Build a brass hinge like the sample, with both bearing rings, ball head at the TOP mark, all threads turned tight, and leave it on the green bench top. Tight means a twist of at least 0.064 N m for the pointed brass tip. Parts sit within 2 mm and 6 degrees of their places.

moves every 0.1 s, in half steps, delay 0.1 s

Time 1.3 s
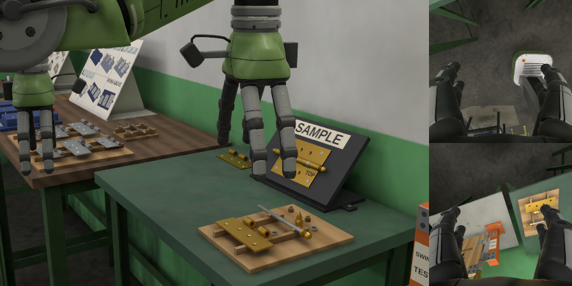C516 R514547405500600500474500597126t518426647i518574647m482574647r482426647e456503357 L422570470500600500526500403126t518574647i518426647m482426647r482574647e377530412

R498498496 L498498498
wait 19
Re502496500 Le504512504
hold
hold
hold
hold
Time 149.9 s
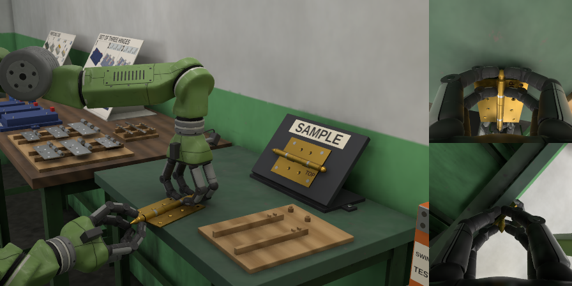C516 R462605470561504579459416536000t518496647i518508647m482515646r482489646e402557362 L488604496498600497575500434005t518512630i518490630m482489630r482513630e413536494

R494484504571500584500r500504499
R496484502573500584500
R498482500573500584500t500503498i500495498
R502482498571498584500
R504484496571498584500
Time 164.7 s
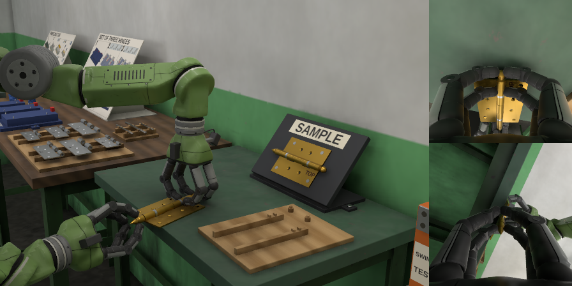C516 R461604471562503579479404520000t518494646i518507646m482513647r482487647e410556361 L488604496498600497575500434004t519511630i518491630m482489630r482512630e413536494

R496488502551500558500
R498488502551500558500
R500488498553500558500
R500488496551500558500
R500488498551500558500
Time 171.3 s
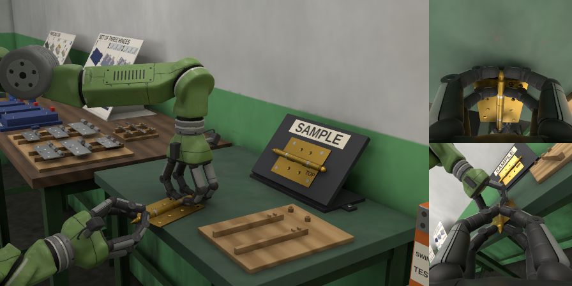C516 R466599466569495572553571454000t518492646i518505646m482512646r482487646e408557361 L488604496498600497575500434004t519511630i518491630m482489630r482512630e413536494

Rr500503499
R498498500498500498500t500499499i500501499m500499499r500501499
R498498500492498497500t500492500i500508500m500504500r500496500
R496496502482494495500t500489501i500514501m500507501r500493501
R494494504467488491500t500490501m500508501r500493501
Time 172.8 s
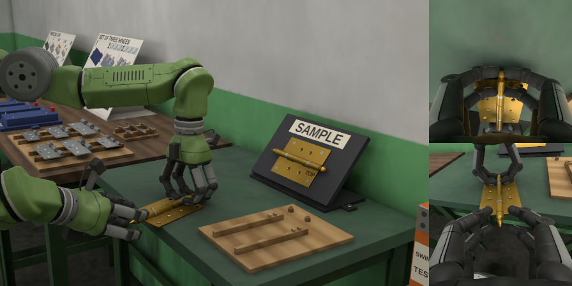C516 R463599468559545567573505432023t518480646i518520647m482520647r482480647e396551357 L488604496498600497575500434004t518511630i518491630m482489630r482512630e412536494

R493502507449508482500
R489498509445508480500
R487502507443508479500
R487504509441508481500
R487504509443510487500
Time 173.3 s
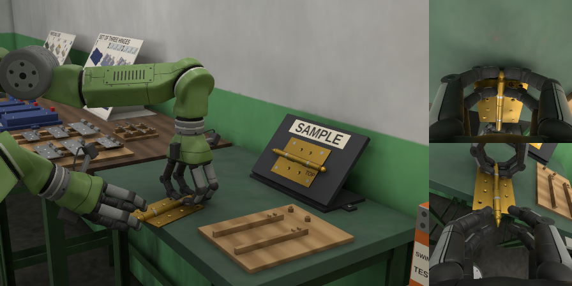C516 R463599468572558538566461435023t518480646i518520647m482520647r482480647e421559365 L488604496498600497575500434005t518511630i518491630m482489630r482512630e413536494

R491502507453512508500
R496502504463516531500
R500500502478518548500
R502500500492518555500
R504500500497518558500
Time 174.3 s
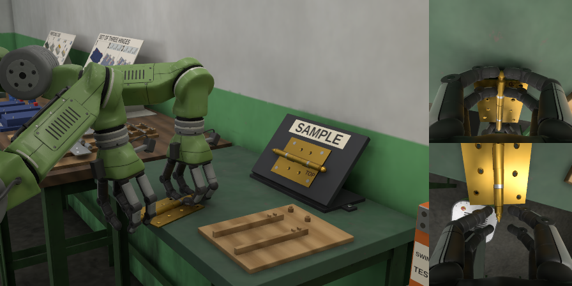C516 R463601468510599498575491435023t518480646i518520647m482520647r482480647e418563406 L488604496498600497575500434005t518511630i518491630m482489630r482512630e412536494

R498498500499502514500
Re502480504
hold
R498500498498500500500
R498500500
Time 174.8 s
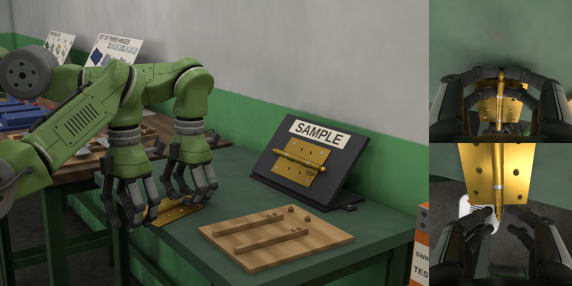C516 R463601467504600497575495434023t518480646i518520647m482520647r482480647e419561408 L488604496498600497575500434005t518511630i518491630m482489630r482512630e412536494

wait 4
R498500498
hold
R498500500
hold
hold
R496496502502502500500t500505500i500494500m500495500r500505500e500492500
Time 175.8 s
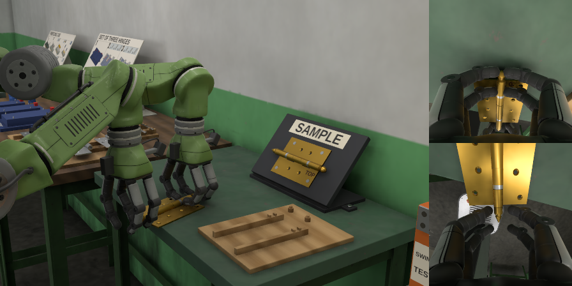C516 R463601467504600497575495434023t518480646i518520647m482520647r482480647e419561408 L488604496498600497575500434005t518511630i518491630m482489630r482512630e412536494

R494494504502504500500e500488500 Lt501490494i500519485e502506500
Rt500505500m500495500r500505500e500488500 Le502510500
Rt500505500i500494500m500495500r500505500
Rt500505500i500494500m500495500r500505500
Rt500499500i500499500m500495500r500505500
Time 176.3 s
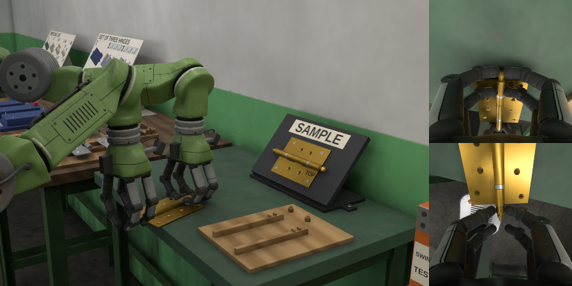C516 R463601468503600497574496433011t518486647i518514647m482513647r482486647e419559408 L488604496498600497575500434004t519511629i518491630m482489630r482512630e412537494

Rt500499500m500495500r500505500
Rm500495500r500505500
R498500502502500502500i500499499m500495500r500505500
Rt500502499i500496498m500498499r500501499
Rt500511495i500483493m500487493r500513493
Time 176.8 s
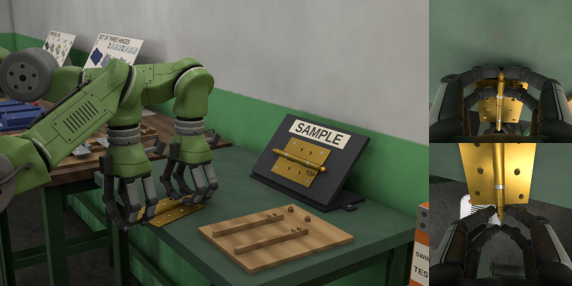C516 R463601468502600498574497433012t518486647i518514647m482507647r482493647e419559408 L488604496498600497575500434004t519511629i518491630m482489630r482512630e412537494

R498498500502500500500t500519491i500472486m500476485r500524485
R498498498507500507500r500523487
R498498496513500515500
R500500496522500526500i500474486r500523487
R502500494529500532500t500518492i500473486m500477487
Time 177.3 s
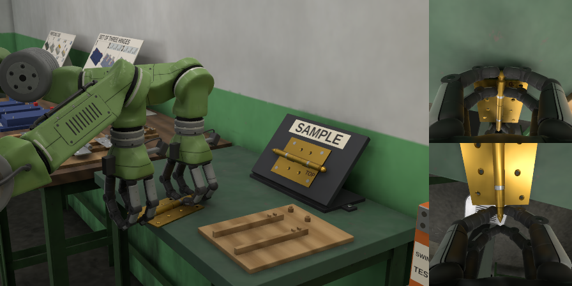C516 R463601468494600505574508433007t518488646i518511646m482505645r482495645e418559407 L488604496498600497575500434004t519511630i518491630m482489630r482512630e412537494

R502500494533500537500t500520490i500470483m500474484r500526484
R502502494531500535500r500527484
R502502496528500528500t500522488i500467480m500471481r500529481
R500500496520500522500t500523487m500470480r500530480
R498498498511500511500
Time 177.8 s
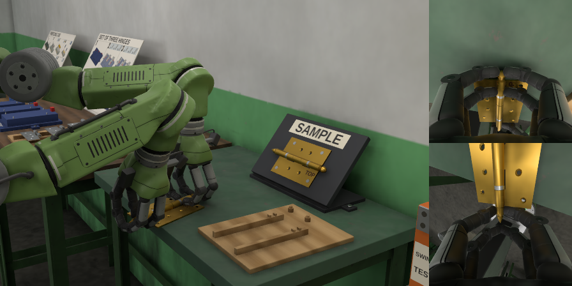C516 R463601468466588532565547440007t519488646i518511646m482505645r482495645e419558408 L488604496498600497575500434004t519511630i518491630m482489630r482512630e412537494

hold
R496500500500500500500
hold
Rt500517492i500473486m500477486r500523487
Rt500506497i500490496m500491496r500508496
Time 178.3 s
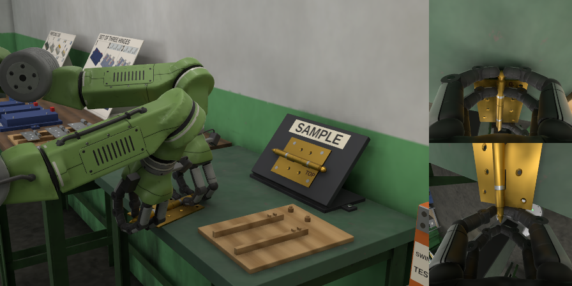C516 R463601468463586535564551442006t519489646i518511646m482505645r482495645e419558409 L488604496498600497575500434004t519511630i518491630m482489630r482512630e412537494

Rt500499500i500501500m500501500r500499500
R496498500498500500500t500499500i500501500m500501500r500499500
Rt500499500i500501500m500502500r500499500
Rt500498500i500501500m500502500r500499500
R498500500498500498500t500495500i500503499m500506500r500494500
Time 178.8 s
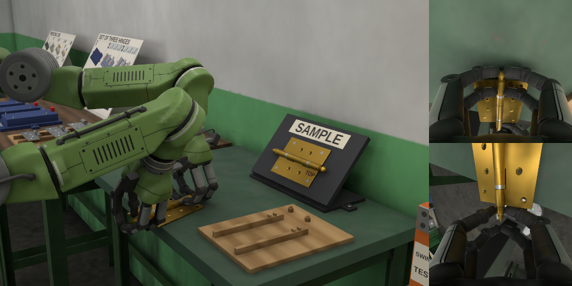C516 R463601467463586534563550441013t519486646i518515647m482508646r482492646e419557409 L488604496498600497575500434004t519511629i518491630m482489630r482512630e412537494

R498498500493500489500i500504499m500508500r500492500
R496496502484500481500m500508501r500492501
R494496504476500474500t499500500i500501500
R494496505472500470500m500503501r500497501
R494496505471500466500t500501500e498490494 Le502500500
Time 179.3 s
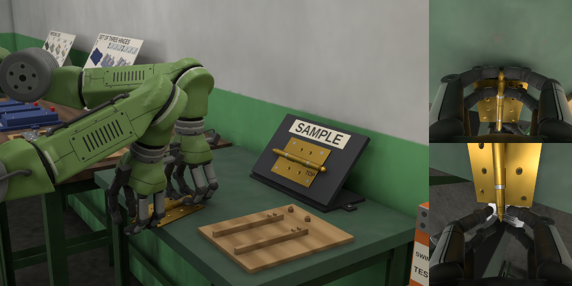C516 R463601468477595521570531436020t518482646i518518646m482516646r482484646e418558408 L488604496498600497575500434004t519511629i518491630m482489630r482512630e412537494

R494498504471500466500m500501500
R494498504472500470500
R494500502478500476500
R496498502489500487500
hold
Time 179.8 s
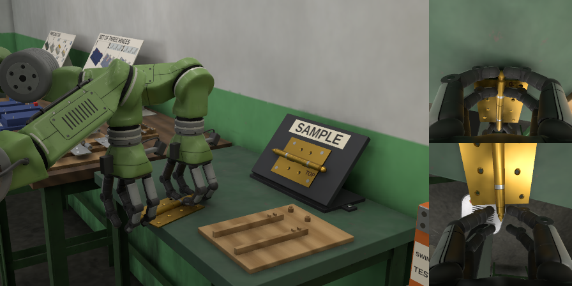C516 R462601468503600497574496432019t519483646i518517646m482517646r482483647e418556407 L488604496498600497575500434004t519511629i518491630m482489630r482512630e412537494

hold
hold
Rt500504500i500496500m500495500r500505500
hold
Rt500504500r500505500e502490502
Rt500504500i500496500m500495500r500505500
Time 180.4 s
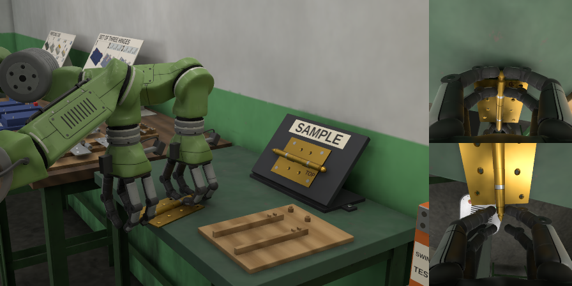C516 R462601468503600497574496432013t519486646i518515646m482513647r482487647e419556407 L488604496498600497575500434004t519511629i518491630m482489630r482512630e412537494

Rt500501500i500501500m500495500r500505500e500488500 Lt499491495m501521484e502500500
Rt500499500m500495500r500505500
Rm500495500r500505500
R498500500502500500500t500501500i500499500m500497500r500502500
Rt500510497i500486495m500488494r500512494
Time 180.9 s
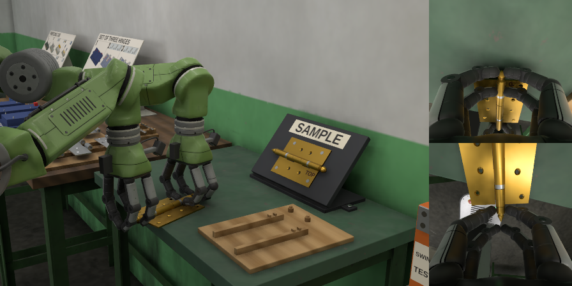C516 R462601468503600497574496432013t519486646i518515646m482507647r482493647e418554407 L488604496498600497575500434004t518511630i518491630m482489630r482512630e412537494

Rt500519491i500473487m500476485r500525485
Rt500524487i500466480m500468478r500533478
R498498498502500502500r500531479
R500498498507500509500t500521489i500471484m500473483r500528482
R500498498513500515500t500517492i500476488m500477487r500524486
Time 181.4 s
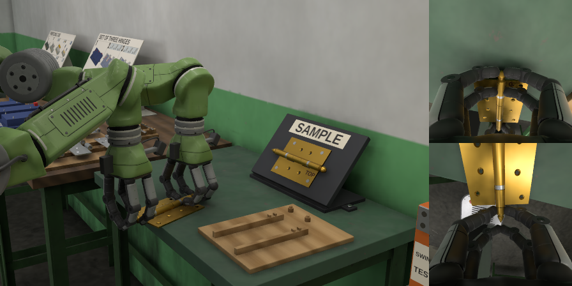C516 R463601468500600500574500432007t519489646i518512645m482505645r482495645e418554407 L488604496498600497575500434004t518511630i518491630m482489630r482512630e412537494

R500500496522500526500t500516492i500477489m500479488r500522487
R502500494529500532500t500510496i500485494m500486493r500514493
R502500494533500535500
R502502494531500535500t500513494i500482492m500483491r500518491
R502500496528500530500t500516492i500478489m500479488r500521488
